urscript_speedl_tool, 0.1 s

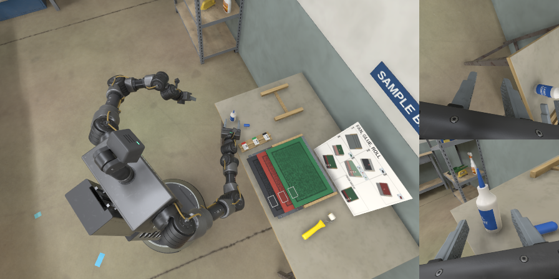R 104 1340 668, 14 25 96, 99 0 -15, 68. L -150 1286 802, 49 82 29, 86 -41 -30, 40. Base. Camera 2161, -3 92 38, 100 3 0

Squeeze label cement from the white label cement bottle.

speedl(in_tool([-0.015, 0.002, 0.103, 0.00, 0.00, 0.00]), a=5) # right
rq_move(97) # right
speedl(in_tool([0.000, 0.000, 0.000, 0.00, 0.00, 0.00]), a=5) # left
rq_move(163) # left
set_base([0.000, 0.000, 0.00])
